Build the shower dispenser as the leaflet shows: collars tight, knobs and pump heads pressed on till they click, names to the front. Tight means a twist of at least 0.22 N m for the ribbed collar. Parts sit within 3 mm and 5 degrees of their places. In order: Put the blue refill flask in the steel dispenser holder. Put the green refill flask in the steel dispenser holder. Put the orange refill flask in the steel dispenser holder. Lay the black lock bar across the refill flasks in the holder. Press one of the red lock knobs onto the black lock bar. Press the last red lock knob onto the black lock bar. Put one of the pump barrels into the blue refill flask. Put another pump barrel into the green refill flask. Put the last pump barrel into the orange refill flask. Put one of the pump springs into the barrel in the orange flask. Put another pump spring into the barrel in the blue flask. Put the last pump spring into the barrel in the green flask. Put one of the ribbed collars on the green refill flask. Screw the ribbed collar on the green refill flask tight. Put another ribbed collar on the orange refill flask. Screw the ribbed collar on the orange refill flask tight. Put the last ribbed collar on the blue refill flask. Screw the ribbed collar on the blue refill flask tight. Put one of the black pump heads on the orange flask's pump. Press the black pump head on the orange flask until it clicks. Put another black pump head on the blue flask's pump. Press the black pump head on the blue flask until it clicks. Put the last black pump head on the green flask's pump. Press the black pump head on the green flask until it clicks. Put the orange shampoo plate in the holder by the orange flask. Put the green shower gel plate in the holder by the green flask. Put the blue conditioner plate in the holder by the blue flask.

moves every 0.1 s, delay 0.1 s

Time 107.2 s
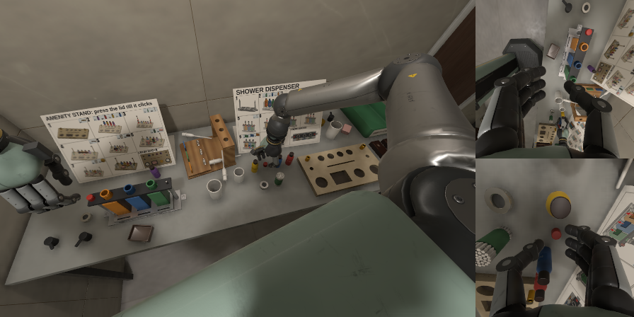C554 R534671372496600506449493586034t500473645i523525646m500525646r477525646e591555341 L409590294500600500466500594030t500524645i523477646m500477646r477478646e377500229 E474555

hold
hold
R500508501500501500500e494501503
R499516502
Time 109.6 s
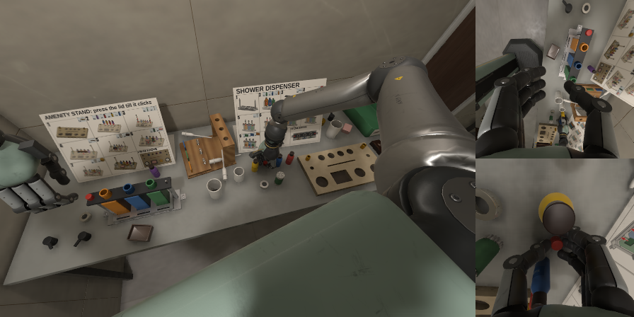C554 R534677373497600506450493586015t500486643i523510645m500519647r477510645e587557342 L409588294500600500466500594030t500524645i523477646m500477646r477478646e377500228 E474555

R500469499
R500458499e511480496
R495456497500496500500e506477499
R486461494500488499500
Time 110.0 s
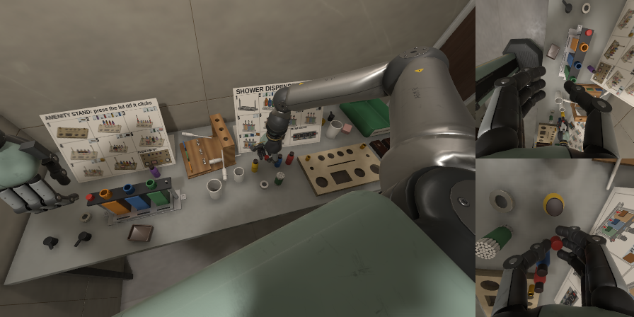C554 R533661372496600506448492585015t500486643i523510645m500519647r477510645e592549341 L409589294500600500466500594030t500524645i523477646m500477646r477478646e377500228 E474555

R477472489499480498500
R467480486499473498500
R463487484499469498500m500488496
R462489483499468498500e467491512
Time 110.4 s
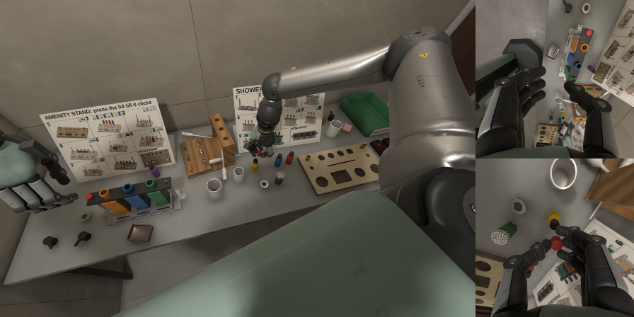C554 R520652367497600504420495560015t500486643i523510645m500519647r477510645e584544344 L409588294500600500466500594030t500524645i523477646m500477646r477478646e377500228 E474555

R462489483500467498500e464489511
R463489483500468498500e464488509
R463489483499468499500e463491507
R463490484499468499500e464492506
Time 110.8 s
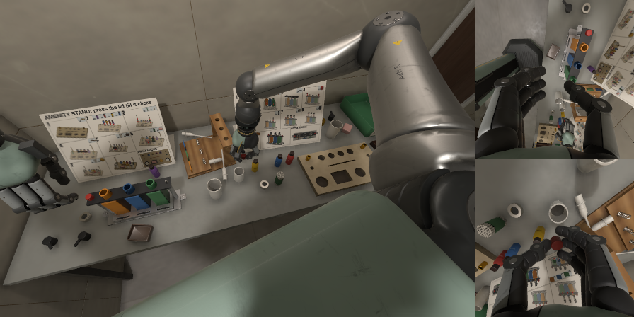C554 R504647360498600502401498514015t500486643i523510645m500518647r477510645e569538348 L409588294500600500466500594030t500524645i523477646m500477646r477478646e377500228 E474555

R463490483499468499500e460490504
R463491483499468500500
R463491484498468500500
R463489484498468500500
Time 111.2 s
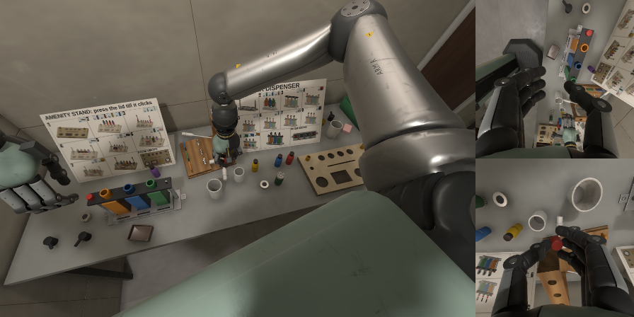C554 R487644352499600500406499466015t500486643i523510645m500518647r477510645e553535349 L409589294500600500466500594030t500524645i523477646m500477646r477478646e377500228 E474555

R463489483499468500500
R463490483499468500500
R462491484499468501500e458490491
R463490484499468501500
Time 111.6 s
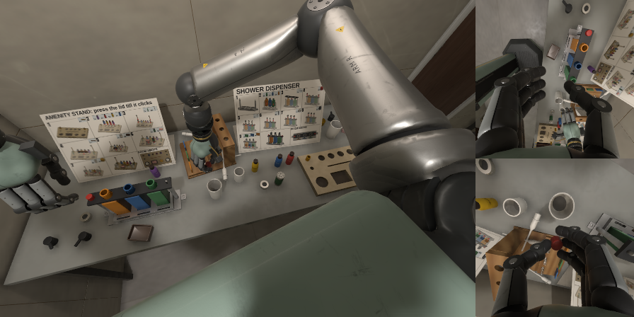C554 R470640345500600498433498425015t500486643i523510645m500518647r477510645e536531346 L409589294500600500466500594030t500524645i523477646m500477646r477478646e377500228 E474555

R464490484499468501500
R464490483498468501500
R464490484498468501500
R464490484498468501500
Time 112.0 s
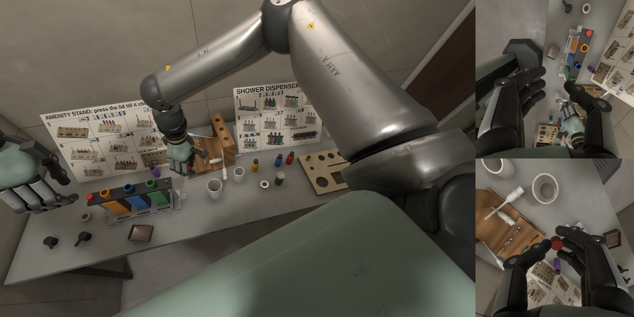C554 R454636338501600495476496403015t500486643i523510645m500518647r477510645e520528340 L409589294500600500466500594030t500524645i523477646m500477646r477478646e377500228 E474555

R464493484498468501500t500506499i500499500m500487495e463493479
R466497485499470502500
R474502488499477502500
R487509494499488501500
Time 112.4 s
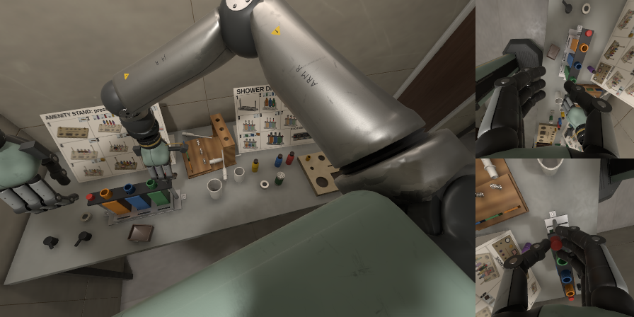C554 R440635332502600494519493402015t500485645i523510645m500517646r477510645e506526332 L409589294500600500466500594030t500524645i523477646m500477646r477478646e378500229 E474555

R496511498500495501500t500508497i500499500r500499500
R500508499500498501500
hold
R501501499
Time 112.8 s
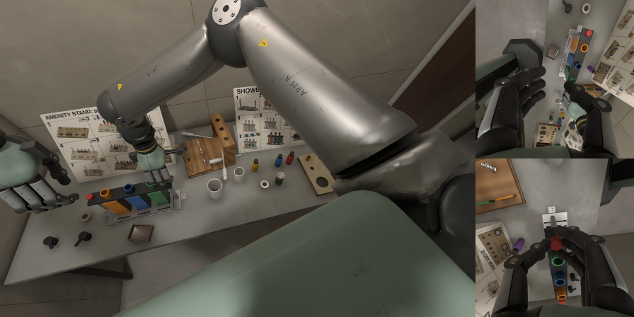C554 R438638331501600493524493403015t500485645i523509645m500517646r477509645e503529331 L410589294500600500466500594030t500524645i523477646m500477646r477478646e377500228 E474555

Rt500507498m500488496
Ri500501500
hold
Rt500506498r500501500
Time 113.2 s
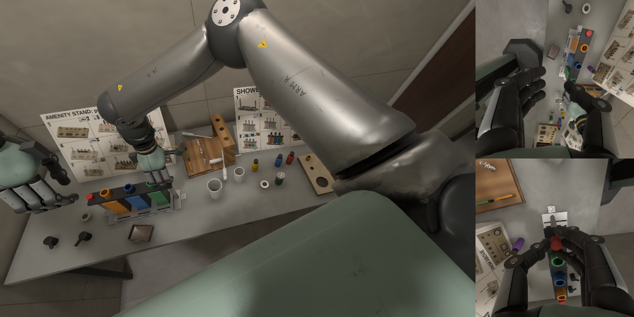C554 R438638331501600493524493403015t500485645i523509645m500517646r477509645e504529331 L409589294500600500466500594030t500524645i523477646m500477646r477478646e378500229 E474555

R503499500m500489496
R504499500
hold
R502499500500499500500
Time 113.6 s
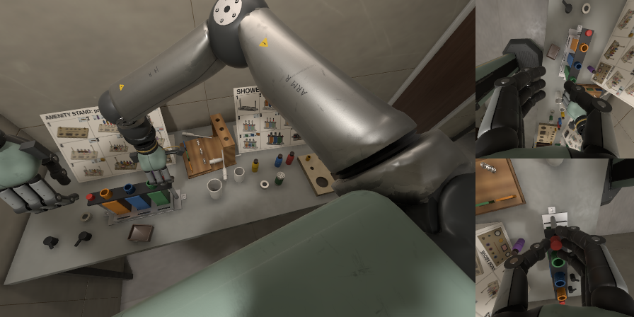C554 R438638331501600493524493403015t500485645i523510645m500517646r477510645e504529331 L409589294500600500466500594030t500524645i523477646m500477646r477478646e377500228 E474555

hold
hold
R501498498
R502498497500501499500
R502501498
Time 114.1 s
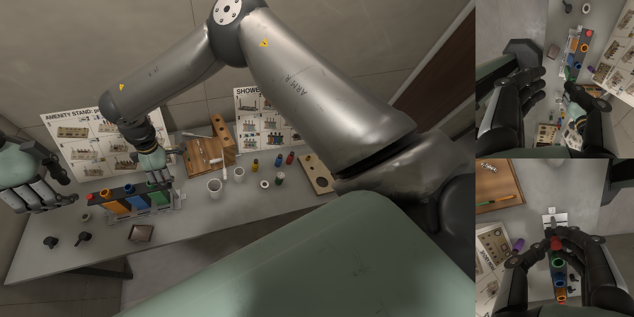C554 R438638331502600493525493403015t500485645i523510645m500517646r477510645e504529331 L409589294500600500466500594030t500524645i523477646m500477646r477478646e377500228 E474555

R501504499499500500500
R501504499
R502503500
R502503500
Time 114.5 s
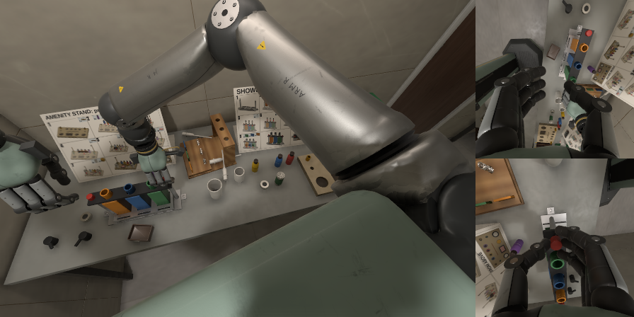C554 R438640331502600492524492403015t500485645i523510645m500517646r477510645e503530331 L409589294500600500466500594030t500524645i523477646m500477646r477478646e377500229 E474555

R502503499
R501502499
R501502499
hold
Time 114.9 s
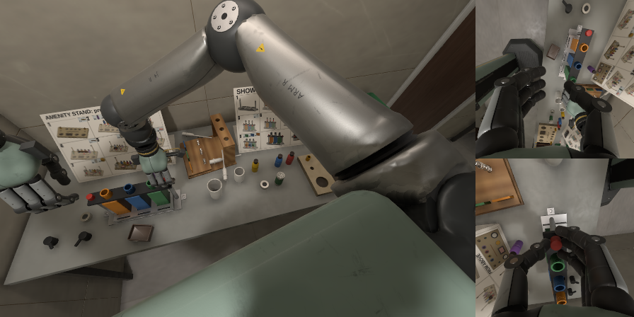C554 R438641331502600492524492403015t500485645i523510645m500517646r477510645e503531331 L409589294500600500466500594030t500524645i523477646m500477646r477478646e377500228 E474555

hold
hold
R501502499501500500500
R501504499501500499500
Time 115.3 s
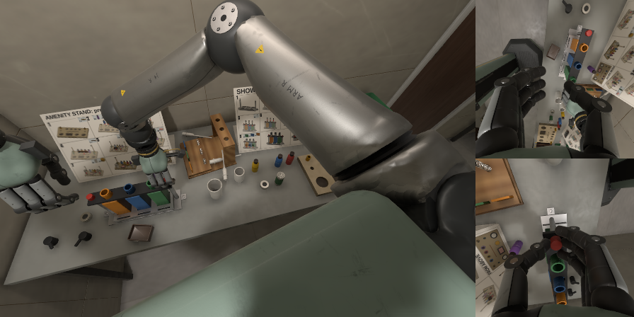C554 R438642331502600492524492403015t500485645i523510645m500517646r477510645e503531331 L409589294500600500466500594030t500524645i523477646m500477646r477478646e377500228 E474555

R501504499
R501503499
R502503499
R502504499
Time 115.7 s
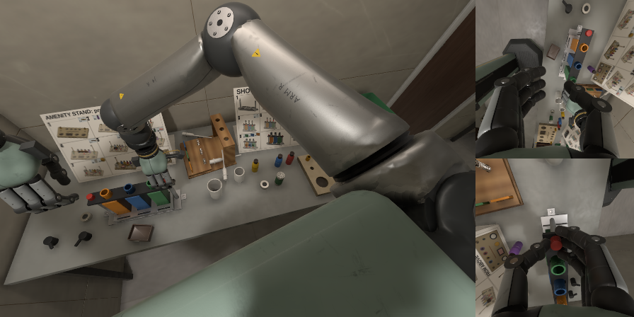C554 R438643331503600493524493403015t500485645i523510645m500518646r477510645e502532331 L409589294500600500466500594030t500524645i523477646m500477646r477478646e377500229 E474555

hold
R502503499
R502501499t500506498m500487496r500499500
R502499499i500499500
R502498499
R502496499
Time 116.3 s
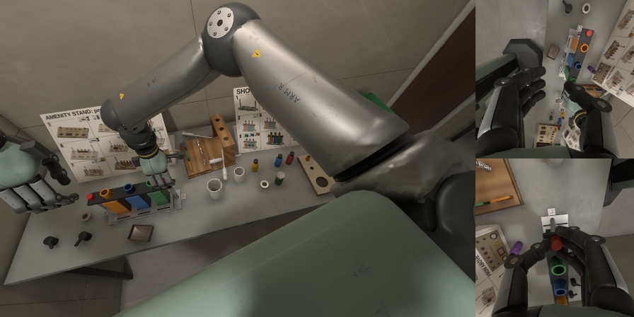C554 R438643331503600493524493403015t500486645i523509645m500518647r477509645e502532331 L409589294500600500466500594030t500524645i523477646m500477646r477478646e377500229 E474555

R502496499
hold
Rt500506498i500501501m500490497r500501501
hold
Rt500504498i500501500m500493497r500501500
R501500500t500502499i500500499m500497499r500499499
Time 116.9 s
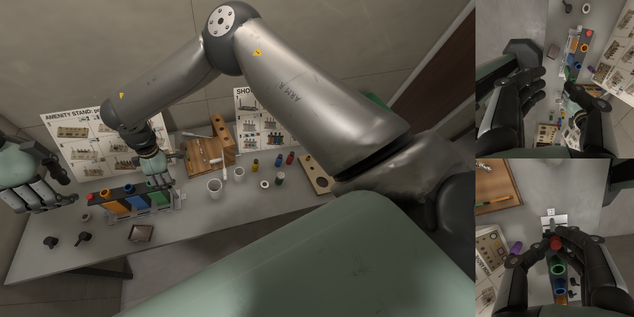C554 R438643331503600493524492403015t500485645i523510645m500518647r477510645e502532330 L410589294500600500466500594030t500524645i523477646m500477646r477478646e378500228 E474555

R501502500t500500499m500500499
R502502499t500499500m500501500r500501500
R502501499i500501500
Rt500498500i500502500m500501500r500502500
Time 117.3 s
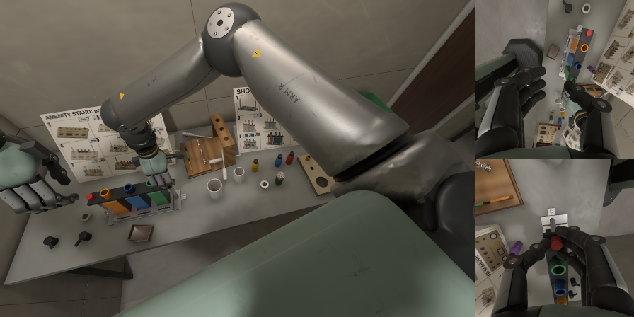C554 R438643331503600493524493403017t500484645i523510644m500520647r477510645e502532331 L409589294500600500466500594030t500524645i523477646m500477646r477478646e377500229 E474555

Rt500496500i500504500m500503499r500504500
Rt500490501i500509501m500506500r500509501
Rt500488501i500510502m500506500r500510502
Rt500487501i500508502m500503500r500508501
Rt500493500i500505501m500500499r500505501
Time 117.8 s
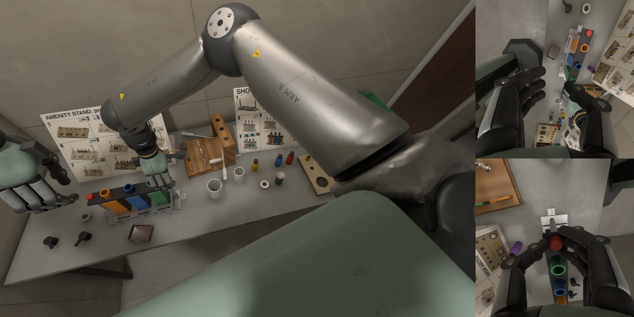C554 R438643331503600493524493403031t500477645i523519646m500525647r477519646e502533331 L409589294500600500466500594030t500524645i523477646m500477646r477478646e377500229 E474555

Rt500499500m500498500
Rt500503500i500502500r500502500
hold
Rr500501500
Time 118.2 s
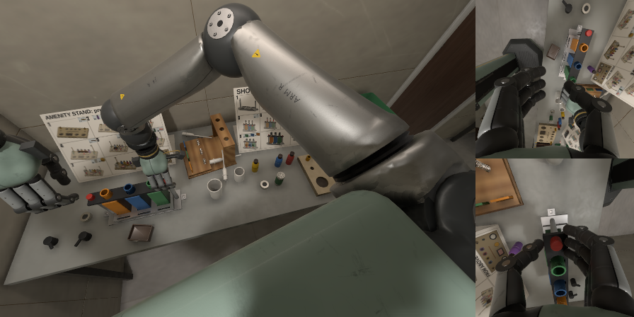C554 R438643331503600493524492403032t500474645i523522646m500524647r477522646e502533330 L409589294500600500466500594030t500524645i523477646m500477646r477478646e377500228 E474555

R502493499
R501482500t500503499i500498500m500498499r500498500
R506477503501495499500t500501500i500499500m500499500r500499500
R515480507502486497500m500499500
